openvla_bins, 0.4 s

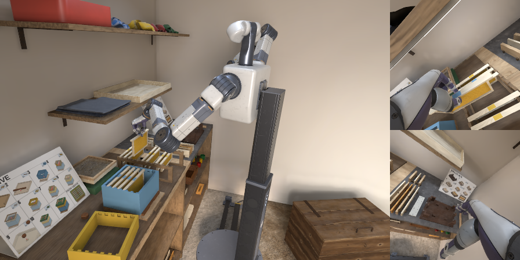R 169 -307 1848, -5 93 36, -86 -22 46, 96, tips 15 -12 123, 21 106 124, 4 106 125, -13 107 122, -28 104 102. L -335 25 1451, -5 93 36, 96 14 -23, 2, tips 15 -35 125, 16 -59 126, 6 -45 65, -10 -43 57, -22 -41 52. Base. Camera 835, 5 -93 -36

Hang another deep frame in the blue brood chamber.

128 128 128 128 128 128 255 128 128 128 128 128 128 128 128 128 128 128 128 128 128 128 142 147 55 128 128 128 0 128 128 128 128 128 128 128 128 128 128 128 128 128 128 128 128 128 128
